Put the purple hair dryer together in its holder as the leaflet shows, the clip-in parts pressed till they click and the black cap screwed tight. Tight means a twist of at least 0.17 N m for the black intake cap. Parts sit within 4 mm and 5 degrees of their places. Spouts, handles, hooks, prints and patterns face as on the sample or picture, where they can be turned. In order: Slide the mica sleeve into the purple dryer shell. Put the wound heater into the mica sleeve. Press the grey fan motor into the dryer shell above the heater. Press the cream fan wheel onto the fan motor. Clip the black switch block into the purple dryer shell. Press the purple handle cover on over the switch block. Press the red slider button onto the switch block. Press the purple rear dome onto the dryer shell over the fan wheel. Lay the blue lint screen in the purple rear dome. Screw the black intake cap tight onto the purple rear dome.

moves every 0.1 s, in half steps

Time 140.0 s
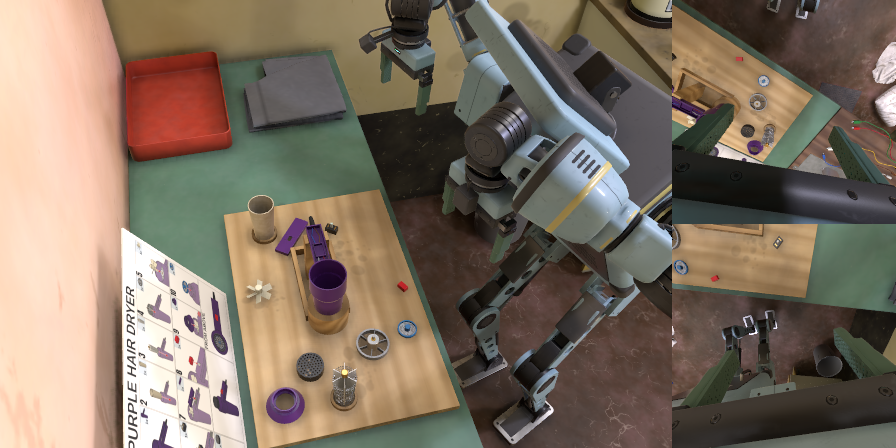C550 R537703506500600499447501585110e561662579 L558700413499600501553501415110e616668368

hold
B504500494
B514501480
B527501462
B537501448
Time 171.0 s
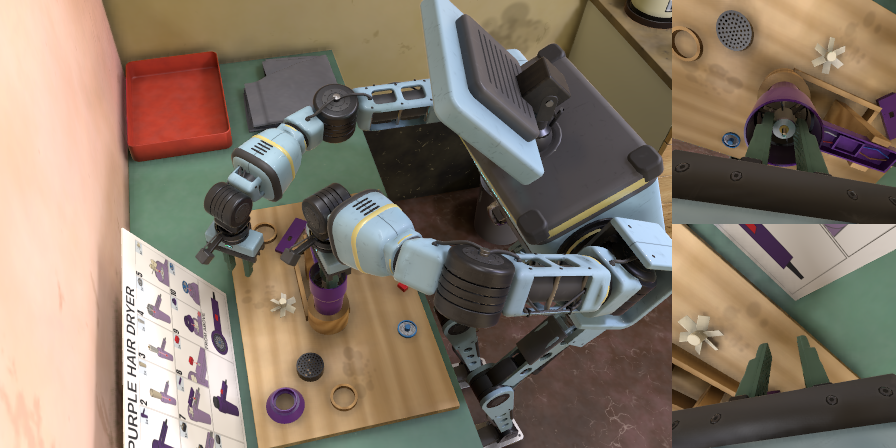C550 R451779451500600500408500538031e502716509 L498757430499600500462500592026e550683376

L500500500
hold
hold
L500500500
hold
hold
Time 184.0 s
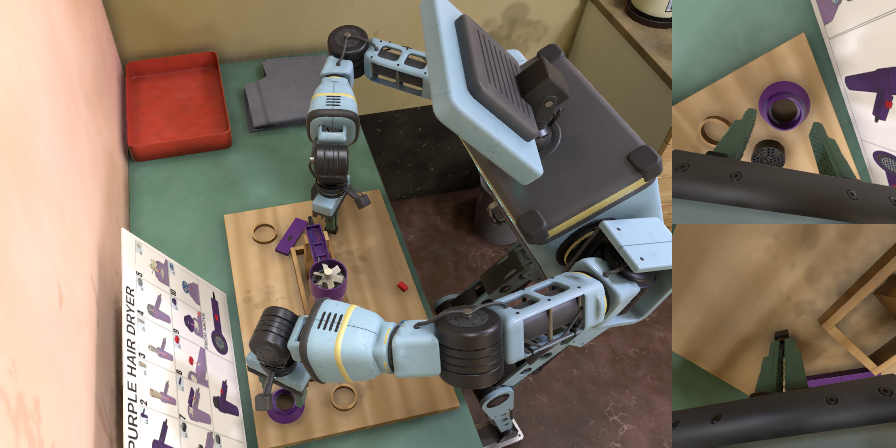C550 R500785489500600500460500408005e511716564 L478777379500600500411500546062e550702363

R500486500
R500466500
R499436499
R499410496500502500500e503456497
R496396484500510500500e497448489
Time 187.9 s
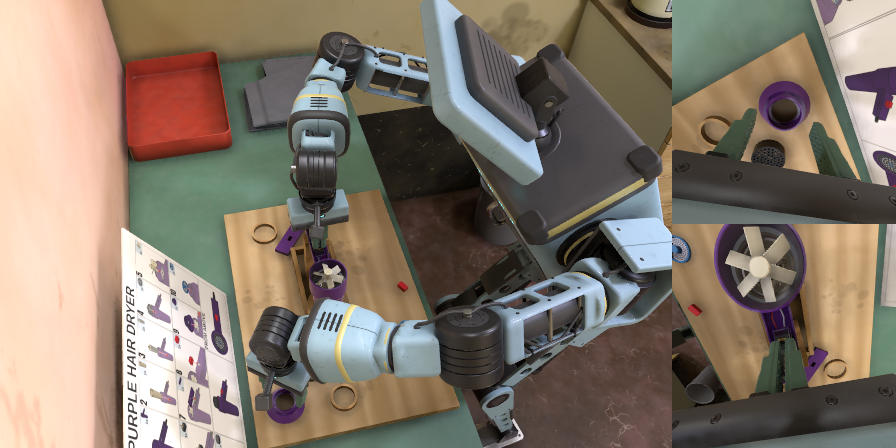C550 R495752449500600500403500477005e503696526 L478777379500600500411500546062e550702363

R497500503
R499502504
R501502504
R503502503
R504500499
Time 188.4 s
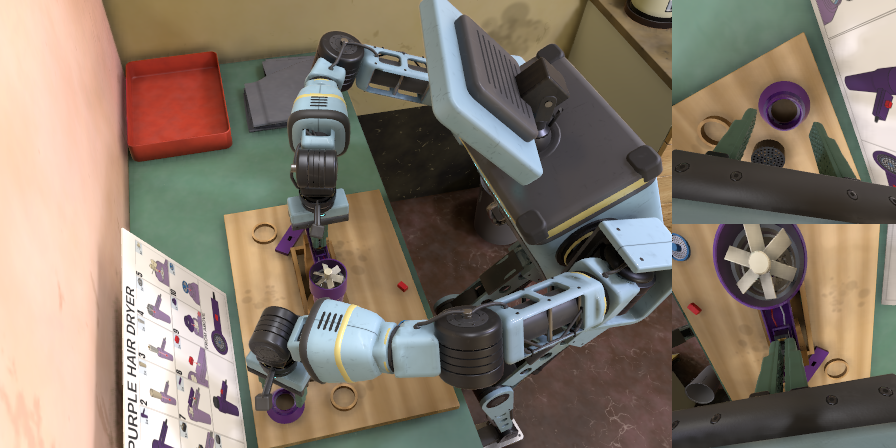C550 R495752450500600500403500477005e503696527 L477777379500600500411500546062e550702363

R503498494
R501498493
R496500496
R493502499
R496504501
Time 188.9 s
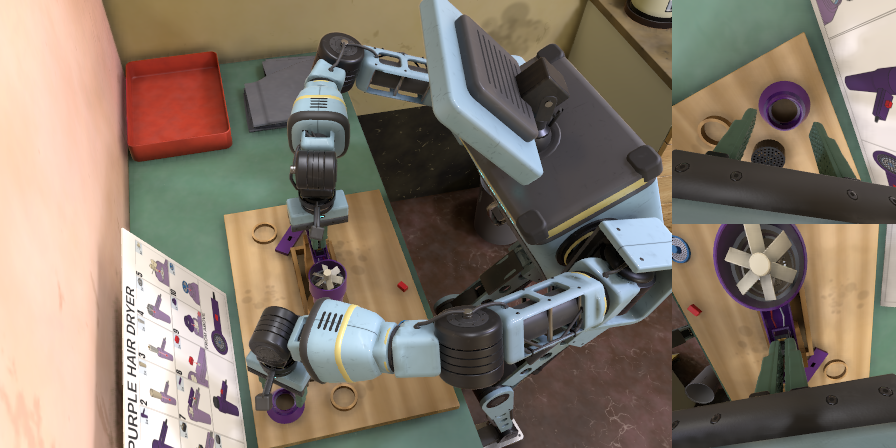C550 R494752449500600500403500477005e503696526 L478777379500600500411500546062e550702363

R501504504
hold
hold
hold
R500508500
R500514500
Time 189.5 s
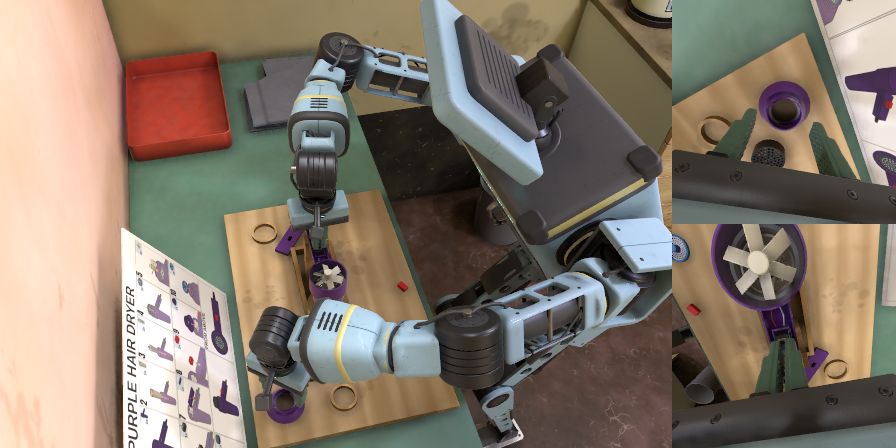C550 R495753449500600500403500477005e503697526 L478777379500600500411500546062e550702363

R500520500e500500500
R500524500e499504499
R500530500
R500532500
hold
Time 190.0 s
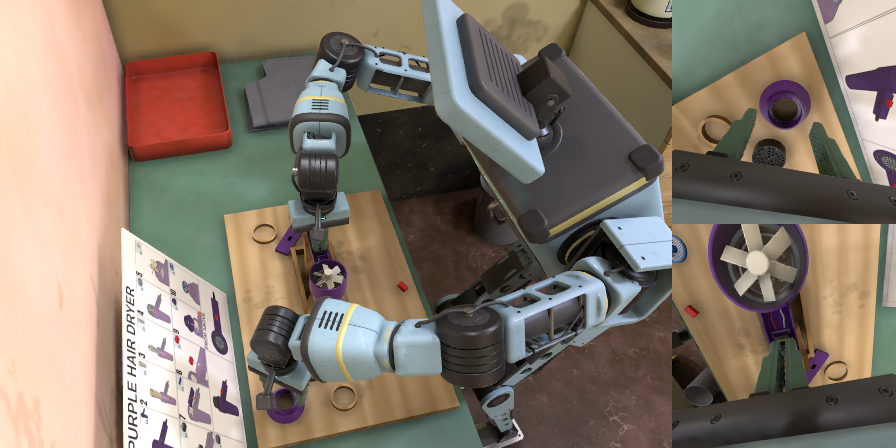C550 R495754449499600499403499477005e503697526 L478777379500600500411500546062e550702363

hold
R500516500501500499500
R500504500500500500509
R500500500
hold
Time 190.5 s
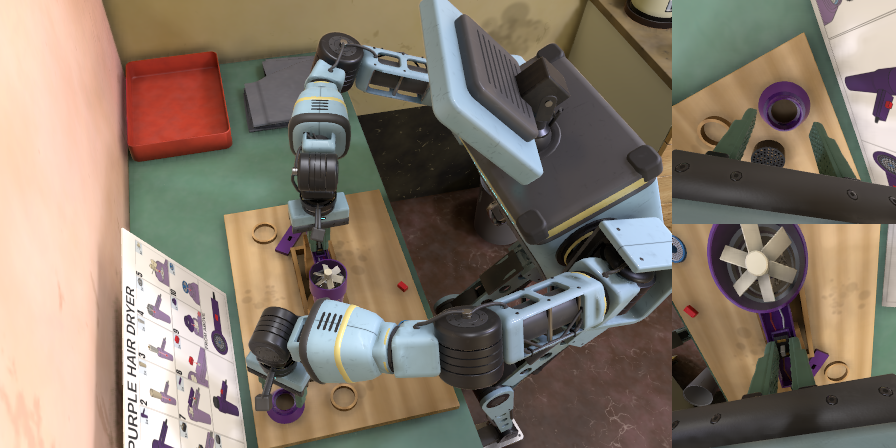C550 R495754449499600499403499477014e503697526 L477777379500600500411500546062e550702363

hold
hold
hold
R499486499
R499472499
R500456500
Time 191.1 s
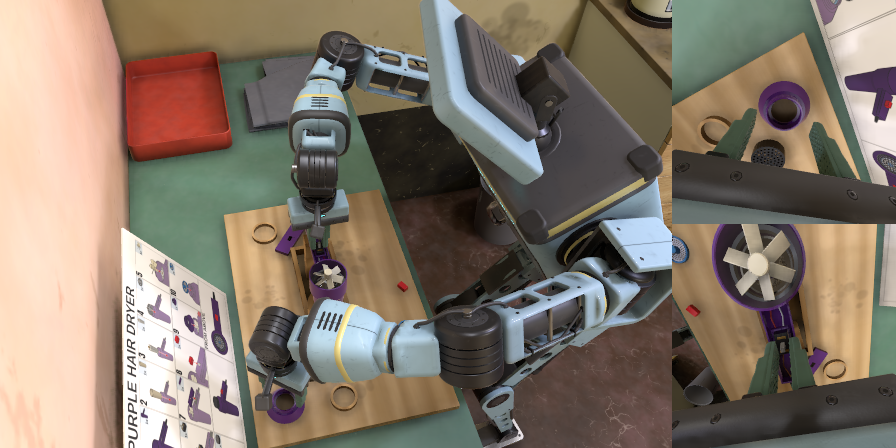C550 R495751449499600499403499477014e503695526 L477777379500600500411500546062e550702363

R497448506499504501500e508474509
R486460525491516503500e510476535
R475482546487528504528
R465504567482538504500
R458516580476544504500
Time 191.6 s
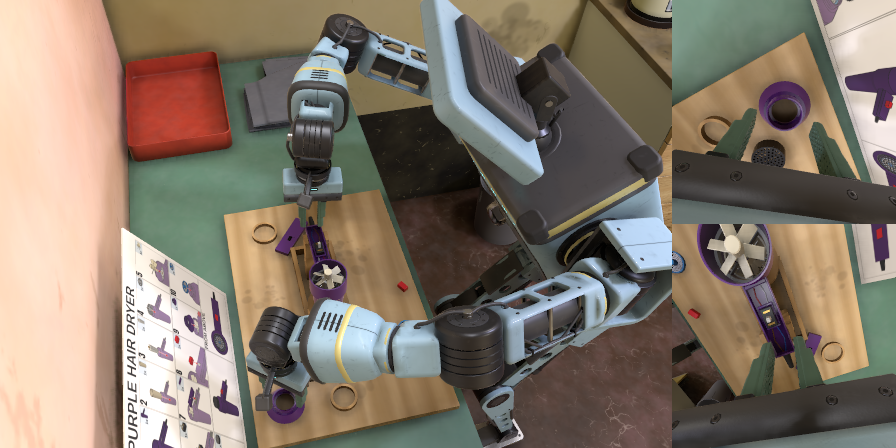C550 R490744458495599491400495496031e506693539 L478777379500600500411500546062e550702363

R457526584475546503500
R457532582475546503500e530536608
R461540575476542501500e533538594
R467546563479536498500e532540578
R477556545486524497500e522536551
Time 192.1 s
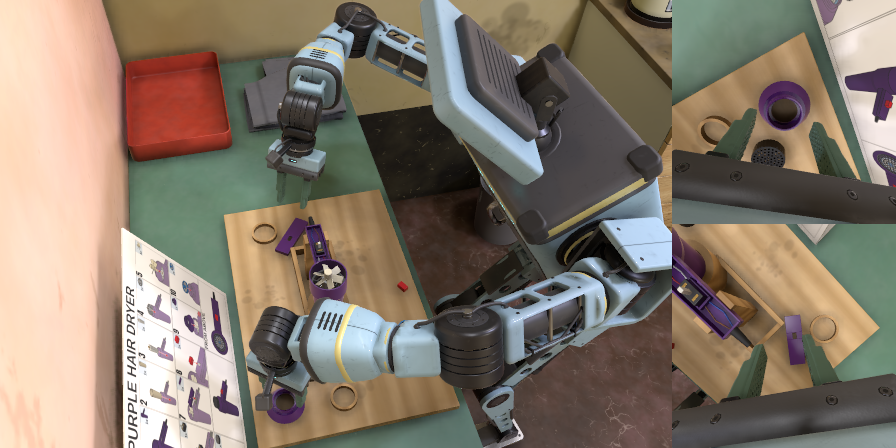C550 R478753478487595472407498536042e513703566 L478777379500600500411500546062e550702363

R487562524492514500500e512530530
R496578510e501532513
R500588503e497536503
R501582501e494534497
R500566500e494522494
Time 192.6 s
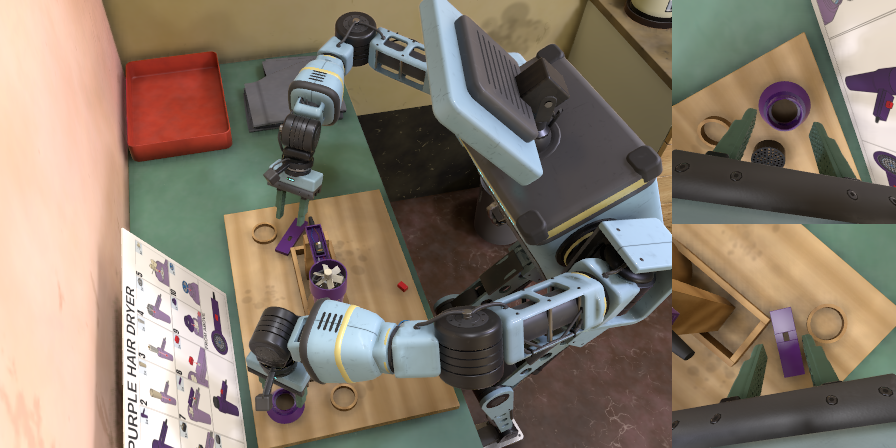C550 R477773482485594469409500542042e514712570 L478777379500600500411500546062e550702363

R500544500500500500500e497512497
R500528500e497512497
R500514500
hold
hold
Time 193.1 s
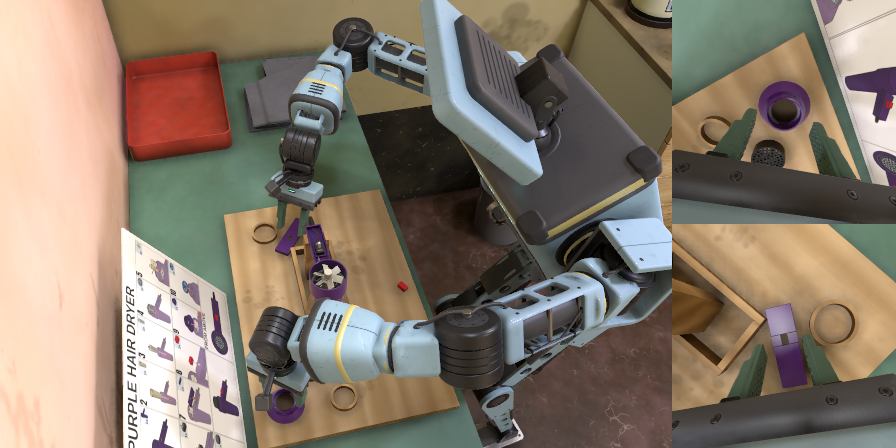C550 R477780482486594469409500542042e513715569 L477777379500600500411500546062e550702363

hold
R500506500
R500516500
R499526501
R499530501
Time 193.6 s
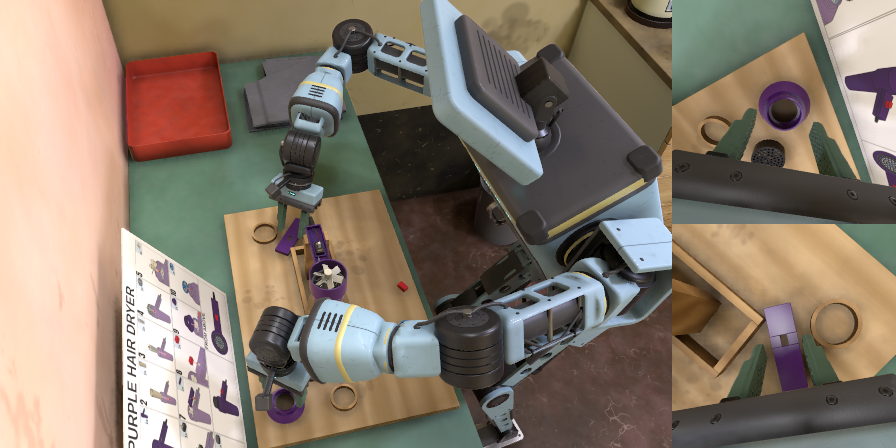C550 R476783482485594469409500542042e513716569 L478777379500600500411500546062e550702363

R500526500
R500516500
R500508500
hold
hold
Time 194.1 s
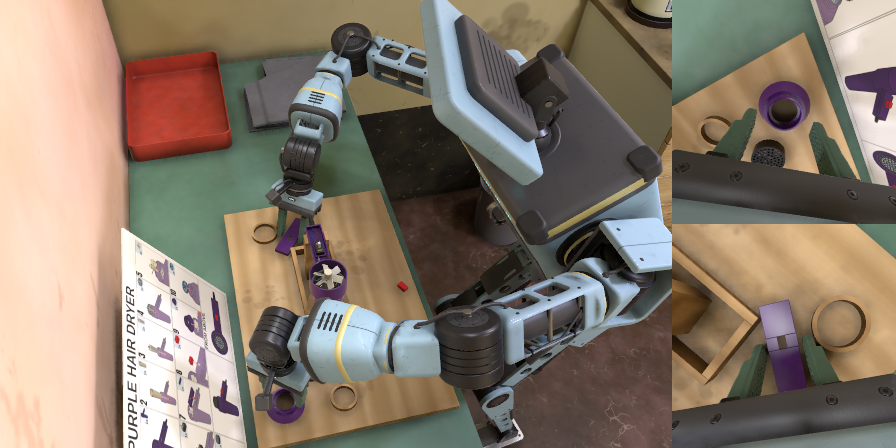C550 R476787482485594469409500542042e513718569 L478777379500600500411500546062e550702363

R500500500500500500488
hold
hold
hold
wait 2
R500484500
